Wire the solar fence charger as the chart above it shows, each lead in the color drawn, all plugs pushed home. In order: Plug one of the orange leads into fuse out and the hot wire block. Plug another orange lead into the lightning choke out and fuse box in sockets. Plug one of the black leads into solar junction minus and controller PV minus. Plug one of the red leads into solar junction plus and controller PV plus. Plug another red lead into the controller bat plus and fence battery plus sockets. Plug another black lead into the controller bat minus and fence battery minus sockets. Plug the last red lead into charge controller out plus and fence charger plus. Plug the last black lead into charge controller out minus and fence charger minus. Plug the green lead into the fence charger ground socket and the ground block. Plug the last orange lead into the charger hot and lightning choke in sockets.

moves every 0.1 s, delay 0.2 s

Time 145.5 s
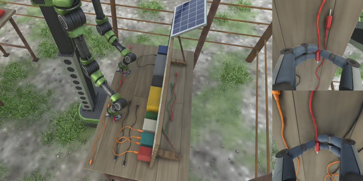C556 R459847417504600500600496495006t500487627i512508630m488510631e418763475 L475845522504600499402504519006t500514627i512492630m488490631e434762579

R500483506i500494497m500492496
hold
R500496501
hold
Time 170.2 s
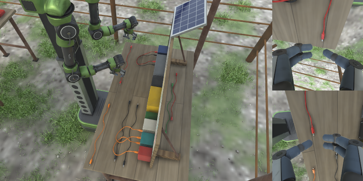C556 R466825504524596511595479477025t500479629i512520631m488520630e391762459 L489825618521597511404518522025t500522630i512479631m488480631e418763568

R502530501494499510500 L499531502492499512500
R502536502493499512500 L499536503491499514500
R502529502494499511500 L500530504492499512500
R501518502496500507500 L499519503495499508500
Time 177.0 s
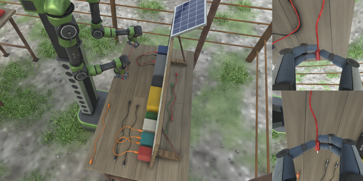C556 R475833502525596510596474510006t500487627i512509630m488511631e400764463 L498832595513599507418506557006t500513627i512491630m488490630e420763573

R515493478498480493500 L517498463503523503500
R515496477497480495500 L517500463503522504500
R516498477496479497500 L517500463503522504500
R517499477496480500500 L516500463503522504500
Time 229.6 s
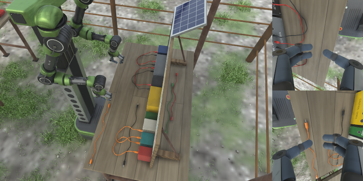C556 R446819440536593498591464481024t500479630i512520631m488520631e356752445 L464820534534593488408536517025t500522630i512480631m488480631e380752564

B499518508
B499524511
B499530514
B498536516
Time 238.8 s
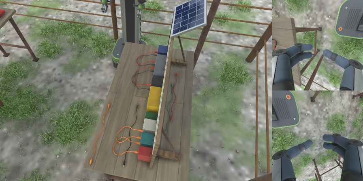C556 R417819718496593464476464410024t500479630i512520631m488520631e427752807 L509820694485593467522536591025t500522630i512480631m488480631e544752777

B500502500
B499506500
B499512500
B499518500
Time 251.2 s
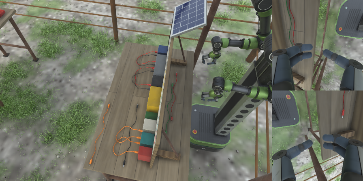C556 R653819533464593502409464519024t500479630i512520631m488520631e742752528 L635819440466593513592536483025t500522630i512480631m488480631e719752409

R453515499 L449515482498500501500
R449516499500500499500 L446516482497500501500
R449516498 L445516481
R450516497 L446515480497499500500
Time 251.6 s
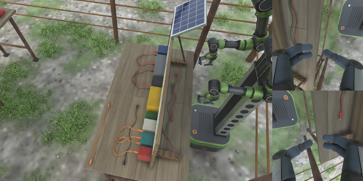C556 R640824532464593502409464519024t500479630i512520631m488520631e729758530 L620824434466593512592536482025t500522630i512480631m488480631e708758419

R451515497500501498500 L447515479497499498500
R452515497500501495500 L448515479497499496500
R451515497500500493500 L447515480497500494500
R450515498500500492500 L446515480497500493500
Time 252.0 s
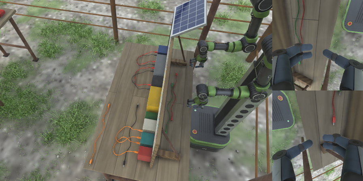C556 R622830530467594503408467520024t500479630i512520631m488520631e710763531 L601830426468594509593534482025t500522630i512480631m488480631e689763423

R450515498500500491500 L446515481497500492500
R452514498500500491500 L448514481497500492500
R460512498500500492500 L457511484497500493500
R470508498500500494500 L467508487498500495500
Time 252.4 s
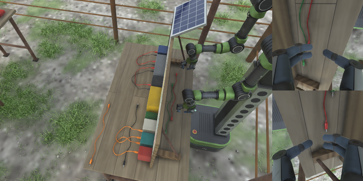C556 R607835529476597503405475519024t500479630i512520631m488520631e686763531 L585835420475597506595525481025t500522630i512480631m488480631e664763423

R482505499 L481505492
R491502499 L491502496499499499500
hold
L500499500
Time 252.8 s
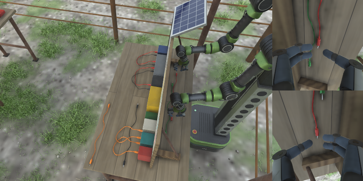C556 R596838528483598504404482519024t500479630i512520631m488520631e674761531 L573838415482598505596519481025t500522630i512480631m488480631e651761422

hold
hold
hold
hold
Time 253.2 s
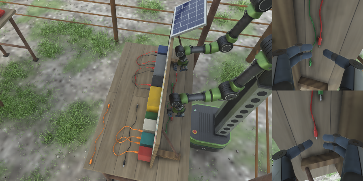C556 R596838528482598503404482519024t500479630i512520631m488520631e673761531 L573838415482598504596519482025t500522630i512480631m488480631e650761422

hold
hold
hold
R502499501 L502499500
R502499501 L502498501
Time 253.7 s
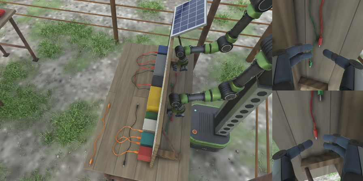C556 R596838528482598503404482519024t500479630i512520631m488520631e673761531 L573838415482598504596519481025t500522630i512480631m488480631e651761422

R502499501
hold
hold
R501512498500501499500 L503513503500500503500
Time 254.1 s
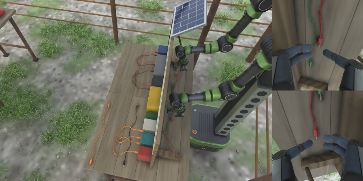C556 R596838529482598503404482519024t500479630i512520631m488520631e673761531 L573838415482598504596519481025t500522630i512480631m488480631e651761422

R500526497500502498500 L503525506501500505500
R499534496 L504534508501500506500
R500533496500502499500 L503532507501500506500
R500527497 L503527505501500504500
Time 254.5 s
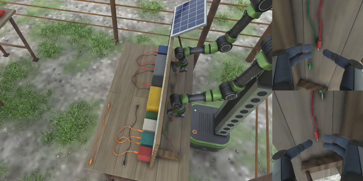C556 R596845528484599504404484521024t500479630i512520631m488520631e670760531 L574845417477597504596523482025t500522630i512480631m488480631e652761422

R501521498 L502520502
R501515499500500500500 L501514501
R501511500 L501510500
L501506500
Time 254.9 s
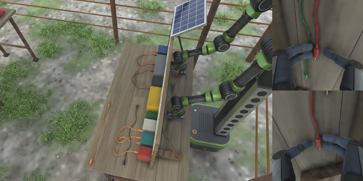C556 R596854527485599504404484522024t500480629i512520631m488520631e665759531 L574853418474596505595526482024t500521629i512480631m488480631e651761422

R500505501 L501506500
Rt500498502
Rt500497502 Lt500504503
Rt500496503
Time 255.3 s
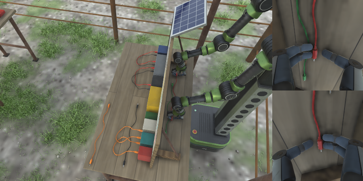C556 R596854527485599504404485522022t500481628i512520631m488520631e664758531 L574854418474596505595526482021t500518627i512480631m488480631e650760422

Lt500505504
Rt500496504 Lt500506505
R501504500t500500503i500497500m500497500 Lt500501504i500503500m500503500
R504504499500500499500t500501501i500497499m500498499 L503504500499499497500t500501502i500502499m500502499
R508503498499501497500t500506498i500494498m500494498 L507504499499499494500t500497499i500505498m500505498
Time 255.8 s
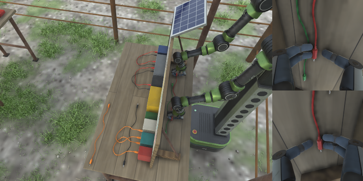C556 R596854527485599504404485522022t500480628i512520631m488520631e664758531 L574854418474597505595526482021t500518627i512480631m488480631e650760422

R511502497499501495500t500510495i500491496m500491496 L510503499498499491500t500497499i500505498m500505498
R513501497499501495500t500506497i500493497m500493497 L513502499498500490500t500501501i500502499m500502499
R514499497499501495500t500495504i500503502m500502502 L516500498498499490500t500501502m500502501
R515498497499501495500t500492506m500504503 L518500498498499490500t500504504i500498502m500500503
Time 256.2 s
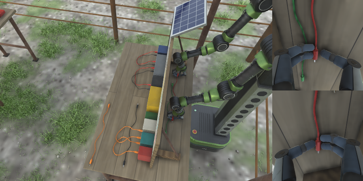C556 R598855526490599503403490523008t500488625i512512628m488513628e664758531 L576855418483598503597518482013t500515626i512485629m488483628e647760422

R512499497498503496500t500492506i500506503m500505503 L516501498499497491500t500505504
R510501497499506496500t500493504i500502501m500502501 L511501499499495492500i500499501
R505503499499508498500t500493504 L506503499499492494500t500506504
R502504500500508499500 L503504500499492497500
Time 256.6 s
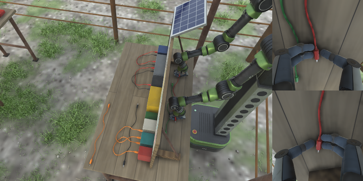C556 R603855525496600502404495528017t500484629i512518631m488518631e665758531 L581855417494600501599506486015t500516628i512483631m488483631e645759422

R501504500500506500500 L503504500500493499500t500506504
R502505499500504500500t500493504m500499500 L503504500t500506504m500500499
Lt500507504
hold
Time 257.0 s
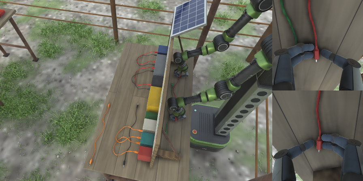C556 R603855525497600502406496534018t500483628i512517631m488518631e665758531 L581855417496600500600504493016t500516628i512483631m488483631e643758422

R501504499t500492505 Lt500508504
hold
Lt500508505
Rt500492505 Lt500508505
Rt500499504i500495500m500496500 Lt500501503i500504500m500504500
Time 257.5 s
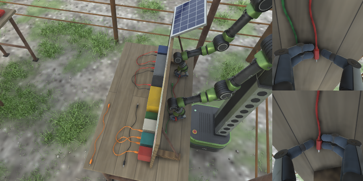C556 R603855525497600502406497534017t500483628i512517631m488517631e664758531 L581855417496600500600504493016t500517628i512483631m488483630e642758422

Rt500503502m500495500 Lt500497502i500505500
Rt500503501i500495500m500495500 Lt500497501i500505500m500505500
Rt500504501i500495500m500495500 Lt500497501i500505500m500505500
Rt500499501i500494499m500499499 L500504501t500502502i500501500m500500501
Rt500501500i500497498m500497498 Lt500497499i500504498m500503498
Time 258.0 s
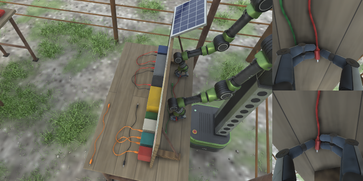C556 R604855525497600502406497534010t500486628i512513631m488513631e665758531 L582855417496600500600504494009t500513628i512487631m488487631e643758422

Rt500506497i500494496m500494496 Lt500492496i500507496m500507496
Rt500511495i500492495m500490495 Lt500489494i500509495m500509495
Rt500511494
Rt500510495i500492496
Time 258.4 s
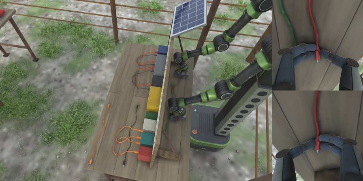C556 R603855525497600502406497534006t500488627i512510630m488511630e665758531 L582855417496600500600504494006t500512626i512489630m488488630e643758422

Lt500491496
hold
hold
R500495500 L501494500
R501487500500500501500 L502486501500500501500
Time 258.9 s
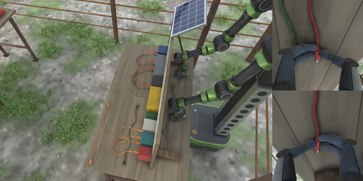C556 R603855525497600502406496534006t500488627i512510630m488511630e665758531 L582855417495600500600505494005t500511626i512489630m488488630e643758422

R505476496499500504500 L507476502500500506500
R512468492499500508500 L516469505500500511500
R523465492500499510500 L528465508500500514500
R531464494500498511500 L536464512501501514500
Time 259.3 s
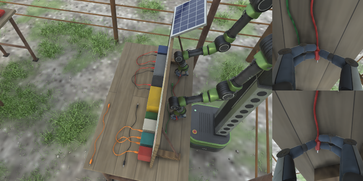C556 R604849524493600501406493535006t500489627i512511630m488512631e673761531 L583849418490600500599510494006t500511627i512489630m488488630e653761422

R540467500500497510500 L544467516502503511500
R546471506501496508500 L549471519502504508500
R550474511502496507500 L553473521503505506500
R552475512502495507500 L555474522503505505500
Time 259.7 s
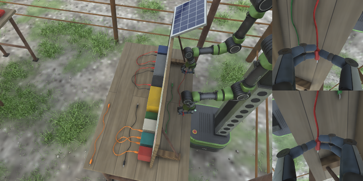C556 R618836524480598501407480531006t500489627i512511630m488512631e695764531 L599836424475597502596525491005t500511627i512489630m488488630e678764423

R554475512502495507500 L556474522504505504500
R554474512502495507500 L556474521504505504500
R554474512502496507500 L556475521504505504500
R552475511502496507500 L554476520503505504500
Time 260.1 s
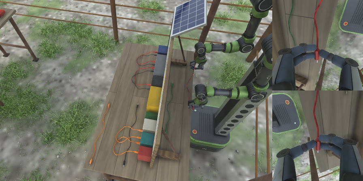C556 R634828528472596501407473525006t500489627i512511630m488512631e719761531 L615828431471595507594530487005t500511627i512489630m488488630e700760420

R544479509502496506500 L545479517503504503500
R533484507502497504500 L534483513503503503500
R520490505502498502500 L521490508
R510495503501499501500 L511495505
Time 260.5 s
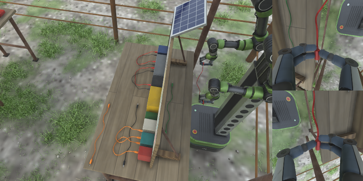C556 R651820532465594502409465520006t500489627i512511630m488512631e739754529 L633820438466593512592535483005t500511627i512489630m488488630e716754412

hold
hold
hold
hold
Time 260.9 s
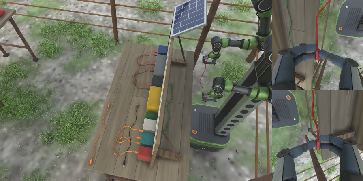C556 R653819532464593502409464519006t500489627i512511630m488512631e742752528 L634819439466593512592536483005t500511627i512489630m488488630e719752409

hold
hold
hold
R499500500 L499501500
hold
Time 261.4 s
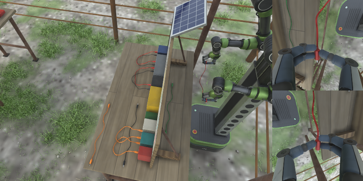C556 R653819532464593502409465519006t500489627i512511630m488512631e742752528 L634819439466593513592536483005t500511627i512489630m488488630e719752409

L499501500
hold
hold
B499497498
B497490491
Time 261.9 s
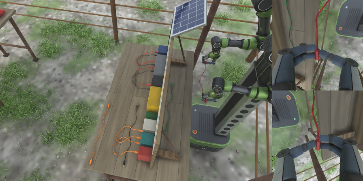C556 R653819533464593502409465520006t500489627i512511630m488512631e742752528 L634819439466593513592536483005t500511627i512489630m488488630e718752410

B495479480
R501501503 B492469470
B488459461
B485451453
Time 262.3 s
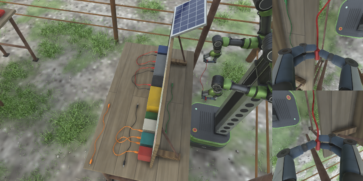C556 R659819541465593504410465524006t500489627i512511630m488512631e748752533 L635820449467593515591536478005t500511627i512489630m488488630e719752416

R503500502 B484445447
B482441443
B481438440
B481438439
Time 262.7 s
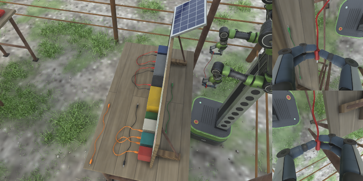C556 R686819574466593510415465540006t500489627i512511630m488512631e768752547 L646819487470593520586536462005t500511627i512489630m488488630e721752436

B481440441
B482443444
B484448450
B487455456
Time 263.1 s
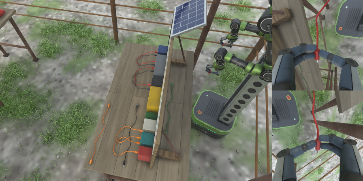C556 R713819596467593515423465552006t500489627i512511630m488512631e794752558 L661819516473593524579536450005t500511627i512489630m488488630e728752457

B490464465
B493473474
B496484485
hold
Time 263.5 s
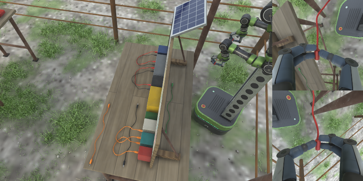C556 R736819610469593519429464561006t500489627i512511630m488512631e811752563 L676819537476593527572536441005t500511627i512489630m488488630e735752470

hold
B500500500
hold
B500499501
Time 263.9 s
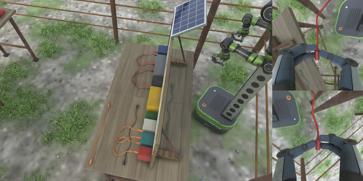C556 R736819610470593519429465561006t500489627i512511630m488512631e812752563 L675820537476593527572536441005t500511627i512489630m488488630e735752471

B500496504
B501491509
B501487514
B502483519
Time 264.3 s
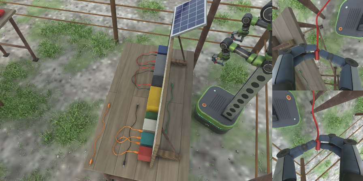C556 R736819611469593519429465560006t500489627i512511630m488512631e813752565 L676819537476593527573536442005t500511627i512489630m488488630e737752472

B502479523
B503475528
B503472532
B504468537
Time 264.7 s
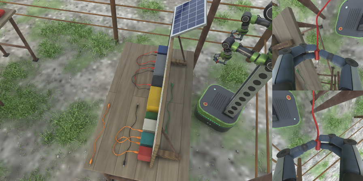C556 R736819617468593517425465555006t500489627i512511630m488512631e816752576 L681819539474593526577536447005t500511627i512489630m488488630e746752478

B505463541
B505459545
B506456549
B507453553
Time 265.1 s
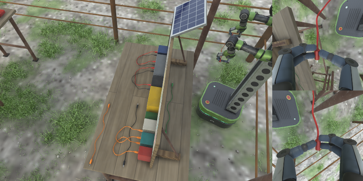C556 R734819629466593512418465544006t500489627i512511630m488512631e818752597 L690819544471593522583536458005t500511627i512489630m488488630e761752491

B507450556
B507447559
B508445563
B509442566
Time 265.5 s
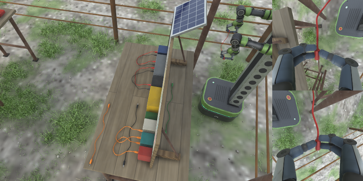C556 R730819641465593507412465532006t500489627i512511630m488512631e817752625 L699819551468593517589536471005t500511627i512489630m488488630e778752511

B509439568
B510437570
B510435573
B511433575
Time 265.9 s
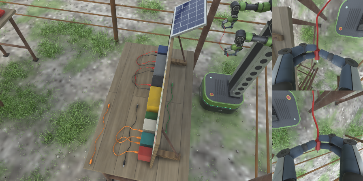C556 R720819659464593499407464511006t500489627i512511630m488512631e810752659 L710819564465593509593536492005t500511627i512489630m488488630e795752539

B511432577
B511431578
B511430579
B512429580
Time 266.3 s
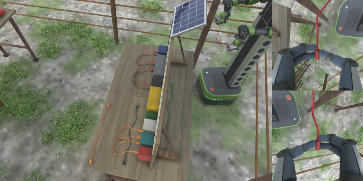C556 R706819674465593490407464489006t500489627i512511630m488512631e794752694 L719819580464593501592536513005t500511627i512489630m488488630e807752574

B512429580
B512429581
B512429581
B511429580
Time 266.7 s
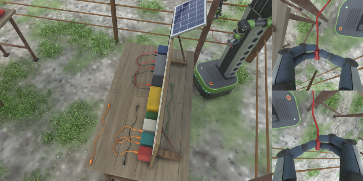C556 R691819685468593483412464470006t500489627i512511630m488512631e769752726 L723819595464593493587536532005t500511627i512489630m488488630e810752613

B511430579
B511430579
B511431578
B511432576
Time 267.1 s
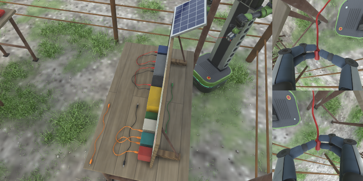C556 R671819692473593476421464450006t500489627i512511630m488512631e737752751 L724819613467593485577536552005t500511627i512489630m488488630e804752651

B511434574
B510436572
B509438570
B509440567
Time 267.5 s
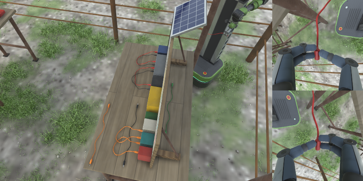C556 R651819695479593471434464433006t500489627i512511630m488512631e703752767 L720819629471593478564536568005t500511627i512489630m488488630e790752684

B509443565
B508446562
B507448558
B507451555
